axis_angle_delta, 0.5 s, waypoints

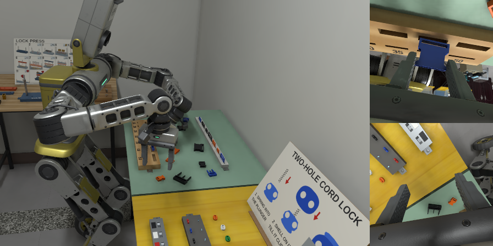R 381 -410 222, 0 -1 -100, -98 17 0, 70. L 324 -11 70, -57 -20 -79, 24 -97 6, 46. Base. Camera 454 -1239 790, 0 89 -45, 100 3 7

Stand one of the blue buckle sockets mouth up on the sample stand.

left position: -0.4 0.3 -0.5; rotation: -0.07 0.95 0.29 1.6; gripper: 3.6
base: 0.0 0.0 0.0
